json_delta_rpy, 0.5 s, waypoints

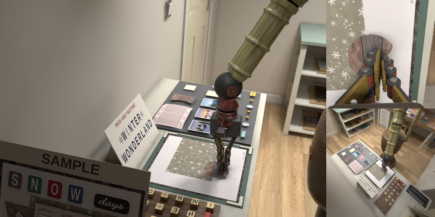R 490 247 28, -6 -1 -100, -100 0 6, 0. Base. Camera 415 1258 729, 24 -86 -45, -96 -29 4

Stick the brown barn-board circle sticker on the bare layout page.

{"arm": {"position": {"x": 0.4, "y": -0.4, "z": -7.0}}, "base": {"forward": 0.0, "left": -0.2, "turn_left": 0.0}}
